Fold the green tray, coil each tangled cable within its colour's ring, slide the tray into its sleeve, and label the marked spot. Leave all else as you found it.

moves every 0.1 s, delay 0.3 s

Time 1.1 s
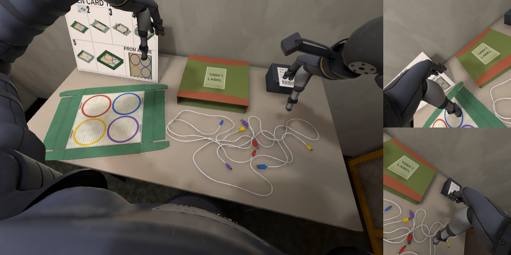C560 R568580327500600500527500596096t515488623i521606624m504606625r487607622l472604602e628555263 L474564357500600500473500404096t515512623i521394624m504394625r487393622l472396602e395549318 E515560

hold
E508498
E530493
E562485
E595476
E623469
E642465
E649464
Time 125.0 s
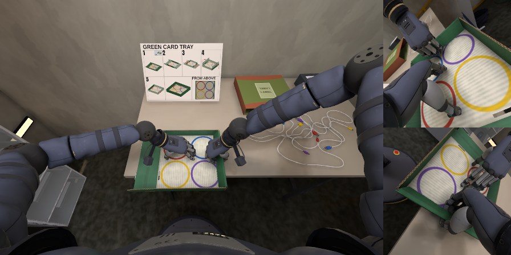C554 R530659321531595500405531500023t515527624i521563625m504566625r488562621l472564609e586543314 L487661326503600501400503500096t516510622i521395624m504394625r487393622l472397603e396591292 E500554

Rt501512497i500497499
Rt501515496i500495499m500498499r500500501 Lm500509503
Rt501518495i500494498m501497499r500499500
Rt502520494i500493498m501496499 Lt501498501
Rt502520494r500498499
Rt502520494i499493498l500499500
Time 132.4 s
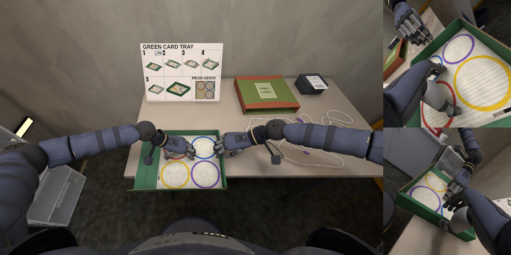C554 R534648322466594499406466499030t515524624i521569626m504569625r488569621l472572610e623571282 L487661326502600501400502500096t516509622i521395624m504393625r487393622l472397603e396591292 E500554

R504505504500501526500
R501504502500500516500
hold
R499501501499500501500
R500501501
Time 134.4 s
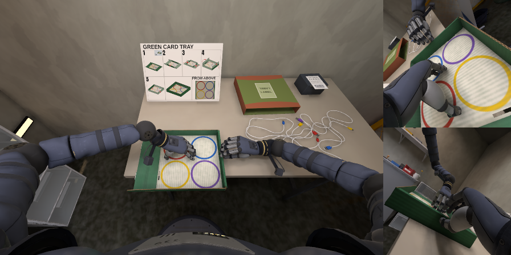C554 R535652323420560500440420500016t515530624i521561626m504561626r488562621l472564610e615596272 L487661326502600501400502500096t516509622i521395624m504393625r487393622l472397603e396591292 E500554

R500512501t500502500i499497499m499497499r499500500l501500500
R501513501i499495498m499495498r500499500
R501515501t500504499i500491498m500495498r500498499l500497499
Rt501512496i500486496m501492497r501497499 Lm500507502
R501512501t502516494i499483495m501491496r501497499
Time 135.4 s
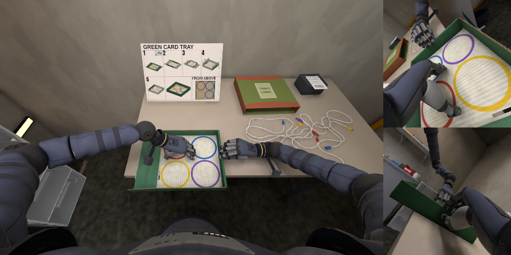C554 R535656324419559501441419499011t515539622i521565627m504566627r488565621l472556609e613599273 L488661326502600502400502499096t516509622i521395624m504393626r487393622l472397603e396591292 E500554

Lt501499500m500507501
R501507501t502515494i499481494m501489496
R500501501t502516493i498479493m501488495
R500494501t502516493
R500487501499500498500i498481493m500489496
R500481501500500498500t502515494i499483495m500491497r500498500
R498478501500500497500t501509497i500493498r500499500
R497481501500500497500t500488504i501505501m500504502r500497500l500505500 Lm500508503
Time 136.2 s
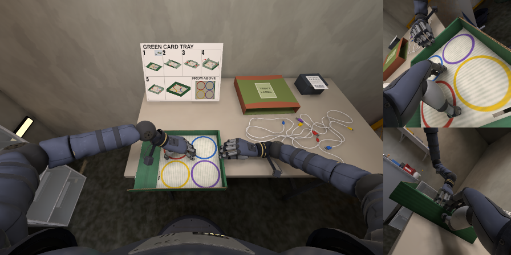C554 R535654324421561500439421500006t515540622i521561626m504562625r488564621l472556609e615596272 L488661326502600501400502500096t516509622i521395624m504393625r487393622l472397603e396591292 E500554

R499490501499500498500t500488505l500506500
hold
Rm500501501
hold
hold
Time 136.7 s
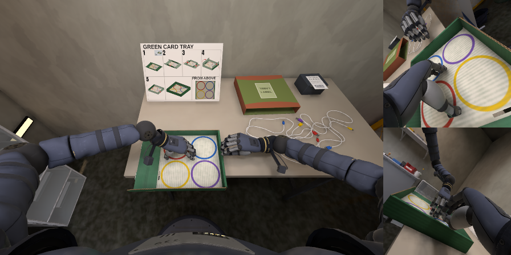C554 R535646324423564500436423500004t515539623i521558625m504558624r488561621l472560609e620591271 L488661326502600501400502500096t516509622i521395624m504393625r487393622l472397603e396591292 E500554

hold
hold
hold
hold
hold
Lm499508502
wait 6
R496494501500500496500t500498500i500502501m500502500r500501501l500502500 L496502499t499493503i500502500m499508501r500502500l500502501
R491488501500500492500t500490500i500510501m500510500r500510501l500510500 L496492499t499481503i500510501m500513500r500511500l500509505
R486490501500500488500t500481500i500518500m500518500r500512500l500516501 L498478500i500514501r500511500l500510505
R482496500500499484500t500476500i500524500m500523500r500518500l498523501 L500465500t500489500i500513500m501511499r500511500l500510504e494482507
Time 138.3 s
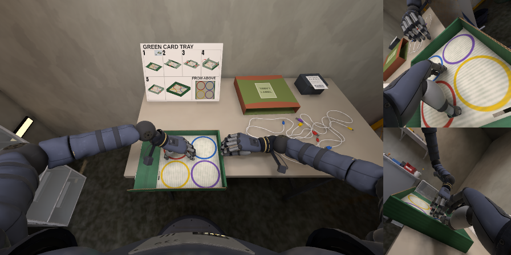C554 R535646324424565500435424500010t515535625i521559625m504559625r488560621l472562609e619591271 L487661326502600501400502500096t516509622i521395624m504393625r487393622l473397603e396591291 E500554

R481499500500500482500t500474500i500526500m500526500r500522501l500521499 L499461500t500494499i500512500m500512500r500511500l500510502
R480500500500500482500t500473499i500526500m500526500r500528500l501519495 L497464503500499500500t500494499i500512500m500512500r500511500l500511501
R480501500500500483500t500479498i500517499m500521500r500526499l501516493 L490476514501494496500t500498500i500506500r500509500l500504500
R480501501501500483500i500511498 L482488526503489491500t501480497i499512499m500506499r500509500l500504500
R480501501501500482500l500507496 L477497531504486489500t500499500i500503500m500503500r500502500l500503500
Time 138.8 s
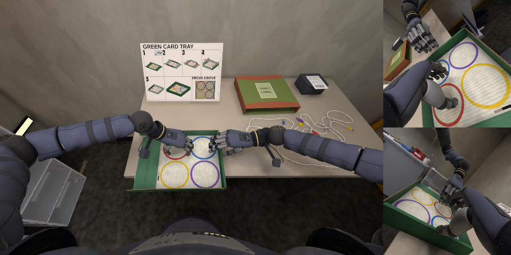C554 R526644323446584499416446500079t515500625i521595626m504594626r488590623l472592608e621581277 L486645326500600501400500499057t515488624i521416625m504416625r488413622l473415609e392583293 E500554

R479500500500500482500 L476499531504486488500t500494500i500505500m500503500r500504500
R479501500500500483500 L477500531504486488500t499507501i500498500
R480501500500500483500t500499500 L477500532505485489500i500499500
R481502500500500483500e453448546 L477500532505485489500
R482504500500501483500e444448542 L477500531505486488500t500501500
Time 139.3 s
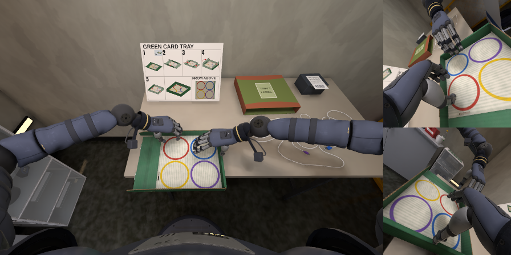C554 R517645324475597500403475500096t515488623i521606624m504606626r488607622l473603603e613567294 L476641341518598509405519476042t515480624i521424625m504422625r488421622l473420609e384583284 E500554

R488510501500501487500e452464529 L477501531505486488500
R493514500500500492500 L478501531504486489500
R498517500 L480500530504486490500
R501518499 L482500528504487490500
R501517500 L485500522504490492500
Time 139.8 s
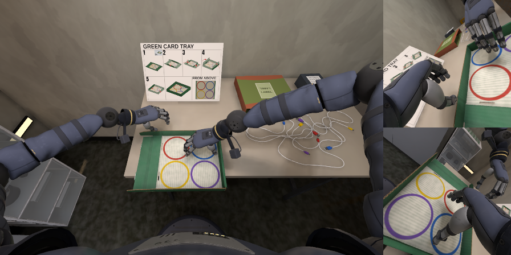C554 R511648324499600500400499500096t515488623i521606624m504606626r488607621l473603603e594548311 L466642357533592522419539457046t515484624i521423625m504422625r488422622l473420609e383587278 E500554

R499515500 L489501515503492494500
R499510500 L493500508
hold
hold
hold
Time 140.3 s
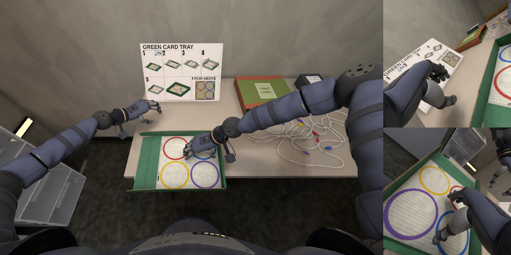C554 R510657324501600500400501500096t515488623i521606624m504606626r488607621l473603603e588553313 L457641370541585534435553445046t515484624i521423625m504422625r488422622l473420609e386596273 E500554

hold
hold
R500499498
hold
hold
hold
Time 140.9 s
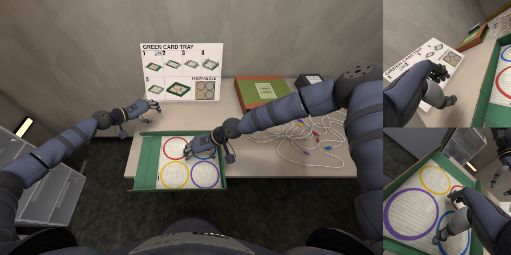C554 R510657324501600500400501500096t515488623i521606624m504606626r488607621l473603603e588553313 L457641370540585534435553446046t515484624i521423625m504422625r488422622l473420609e386596274 E500554

R500508500
R500516500
R500519500
R500515500
R502513499m499502500
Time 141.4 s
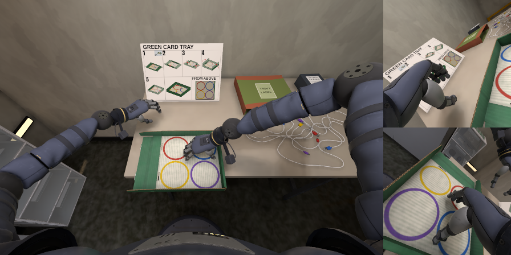C554 R510658324501600500400501500096t515488623i521606624m504606626r488607621l473603603e588553313 L457641370540585534435553446046t515484624i521423625m504422625r488422622l473420609e386596274 E500554

Rm499502501
Rm499503501
hold
Rm499504502
hold
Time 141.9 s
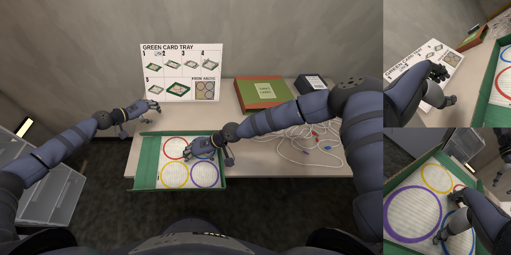C554 R509662325498600501400498500096t515487623i521606624m504605624r488607621l473603603e589560313 L457641370540585534435553446046t515484624i521423625m504422625r488422622l473420609e385596274 E500554

Rt501502501m499505502
L499507501
L498520499e505510497
Rm498506501 L497528493
L495527485
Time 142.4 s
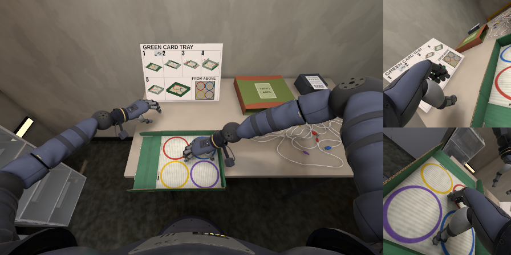C554 R509662325497600502400497500096t515487623i521606624m505605625r488607621l473603603e589560313 L457641370540585534435553446046t515484624i521423625m504422625r488422622l473420609e385596274 E500554

L494519476
Rm498507501 L497509466
L506502463
Rm498507501 L519500465t500501500e486490485
Rm498508500 L530500474e491489501
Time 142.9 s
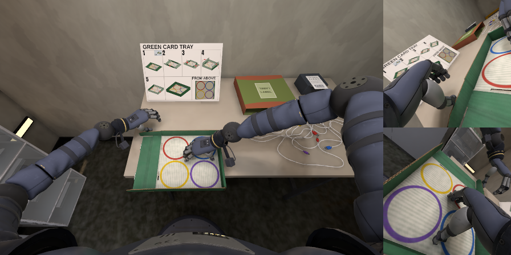C554 R509661324497600502400497500096t515487623i521606624m505605625r488607621l472603603e590559312 L456652363540585534435553446045t515483624i521423625m504422625r488422622l473420609e386602268 E500554

L538501486e497486520
L541501499t501501500
Rm498508500 L539501511
Rt502501501 L533501519
Rm497509499 L522502522
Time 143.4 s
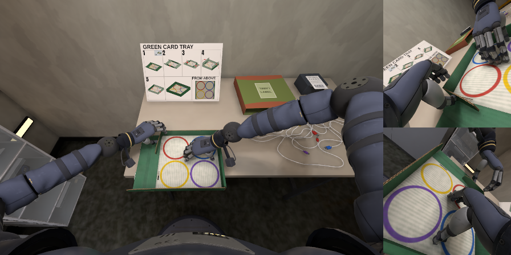C554 R509661325497600502400497500096t515488623i521606624m504605626r488607621l472603603e590560313 L467652347540585534435553446046t514484624i521423625m504422625r488422622l473420609e381597265 E500554

L512502518
L504502509t500499500
L498501500
L493501491
Rm499502501 L490496487
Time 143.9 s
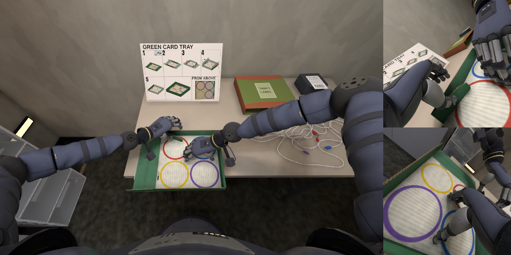C554 R509662324497600501400497500096t515488623i521606624m503609625r488607621l472603603e589559313 L482652355540585534435553446047t515485624i521423625m504422625r488422622l473420609e388591284 E500554

Rm500499501 L490487489
Rm501497502 L493481493
Rt501503501m501496502 L497482497
Rm501495502 L499487500
Rm501494502 L499494501
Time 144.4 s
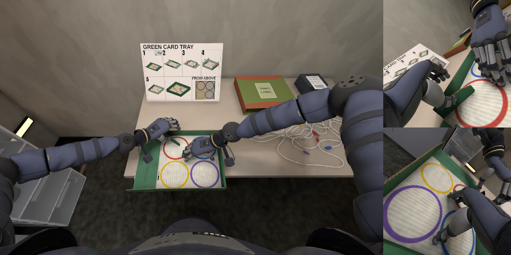C554 R509662325498600501400498500096t515487623i521606624m502613624r488607621l472603603e589559313 L479648350540585535435553446046t515484624i521423625m504422625r488422622l473420609e383585282 E500554

Rt501504501m501492503
Rm501491503 L500501501
Rm501490503
Rt501505502m501489503
Rt500506502m501488503
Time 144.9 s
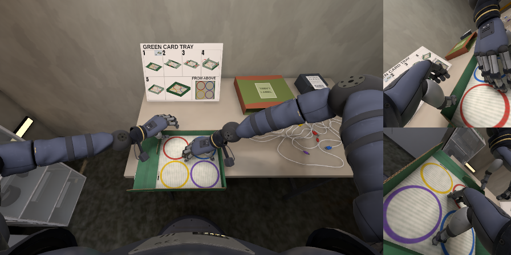C554 R509662325498600501400498500096t516486622i521606624m503613624r488607621l472604603e589559313 L478643349540585534435553446046t515484624i521423625m504422625r488422622l473420609e382581284 E500554

Rm501487503
Rm501486503 L499501499
Rt500507502m501485503 L496501487
Rm502484503 L491500473
Rt500508502m501483503 L486500460e481498470
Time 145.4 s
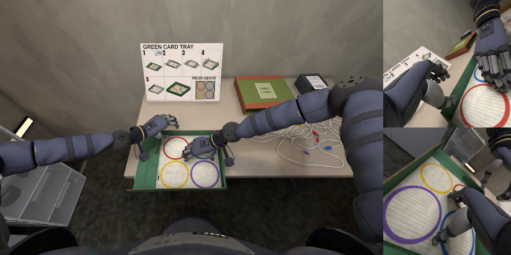C554 R509662325498600501400498500096t516486622i521606624m503612624r488607621l472604603e589559313 L479643349540585534435553446046t515484624i521423625m504422625r488422622l473420609e382581283 E500554

Rm501482503 L483500453e479497463
Rt500509503m501481504 L483501449
Rt500509503 L483500449
Rt500509502m502480503 L484501450
Rt500509502 L484501450
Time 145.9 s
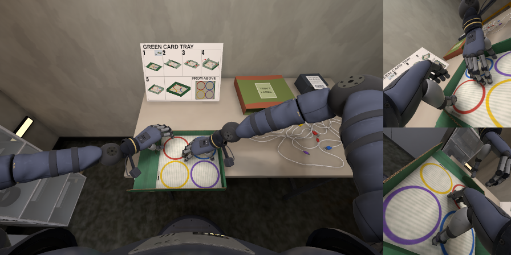C554 R509662325498600501400498500096t516487622i521606624m504611624r488607621l472604603e589559313 L473643333540585534435553446046t515484624i521423625m504422625r488422622l473420609e375579272 E500554

Rm502479503 L483500450
Rt499509502m501479503 L483501450
Rm501480503 L484503450
Rm501481502 L485507454
Rt500508502 L489519473
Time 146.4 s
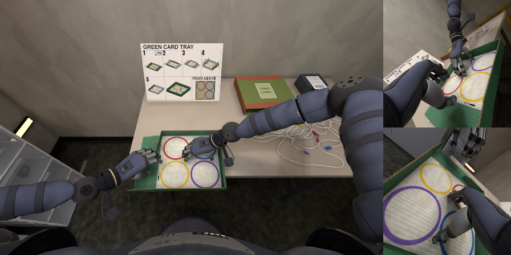C554 R509662325498600501400498500096t516488623i521606624m504609625r488607621l472604603e589559313 L464643306540585535435553446046t515484624i521423625m504422625r488422622l473420609e366572253 E500554

L493530495
L495523521
Rm502486503 L496508539
Rt500506501 L507500545
Rm501488503 L521498541e508518521
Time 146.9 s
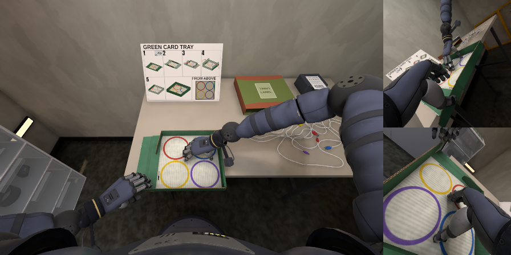C554 R509661325498600502400498500096t515491624i521606624m504603625r488607621l472604603e589559313 L457650288541585535435553446046t515484624i521423625m504422625r488422622l473420609e364569247 E500554

Rt500504501 L533499530e512524523
Rt500503500m501489502 L541499518t499499500e515528522
Rt500501500m501490503 L544500501e516528519
L542501488e516525516
Rt500501500m501491503 L532501480
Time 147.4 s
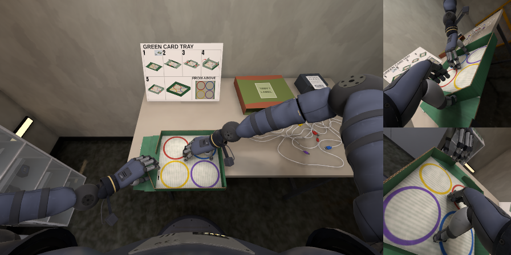C554 R509661325497600502400497500096t515491624i521606624m504603626r488607621l472604603e589559313 L464652307541585534435553446046t515484624i521423625m504423625r488422622l473420609e368577256 E500554

Rm501492502 L520501480
Rm501493502 L509501487t501499500
Rm501493502 L502501497
Rm501494502 L496501506t504501500
Rm501495501 L491499513t505502500
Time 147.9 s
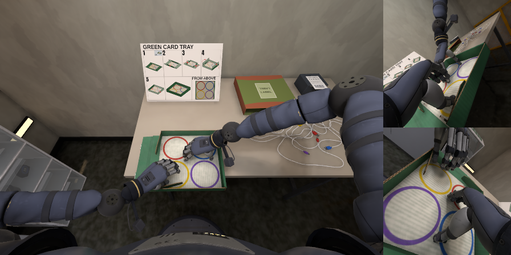C554 R508661325497600502400497500096t515491623i521606624m504603626r488607621l472604603e589559313 L482652301540585534435553446046t514483624i521423625m504423625r488422622l473420609e375589262 E500554

Rm501496501 L490491516t503503500
Rt501501500 L492483513
Rm501496502 L495480508t500501500
Rm501497502 L498483504t499500500
Rm500497502 L500491502
